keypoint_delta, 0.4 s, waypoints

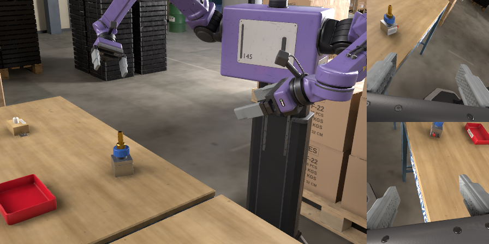R -252 330 1374, 21 56 -80, -81 -36 -46, 94. L 163 302 911, -70 42 58, 56 -19 81, 94. Base. Camera 520, 0 36 93, 100 0 0

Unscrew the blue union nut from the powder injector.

R497502500500500500500501500 L495501499501501500501502501 B603490384
